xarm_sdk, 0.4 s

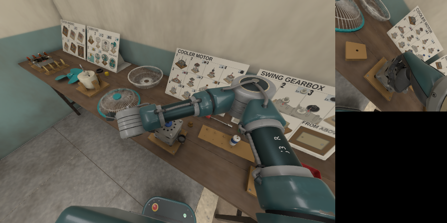R 400 128 114, 5 -12 -99, 99 -10 6, 0, tips 15 38 106, 19 58 108, 6 45 63, -10 43 56, -22 42 51. Base. Camera 130 16 562, 63 13 -76, 20 -98 0
arm.set_servo_cartesian([400.1, 127.7, 114.0, 176.6, 6.6, 83.7])
arm.set_gripper_position(0)
arm.move_thumb(14.7, 37.6, 106.0)
arm.move_index(18.8, 58.3, 108.5)
arm.move_middle(6.4, 44.5, 62.7)
arm.move_ring(-10.3, 42.7, 55.6)
arm.move_little(-21.9, 41.9, 50.7)
base.move(0.0, 0.0, 0.0)

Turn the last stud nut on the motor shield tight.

arm.set_servo_cartesian([399.3, 126.7, 117.7, 176.7, 6.6, 83.5])
arm.set_gripper_position(4)
arm.move_thumb(14.0, 36.5, 106.0)
arm.move_index(18.6, 59.2, 108.5)
arm.move_middle(6.4, 44.6, 62.7)
arm.move_ring(-10.4, 43.0, 55.3)
arm.move_little(-21.2, 41.1, 51.3)
base.move(0.0, 0.1, 0.0)
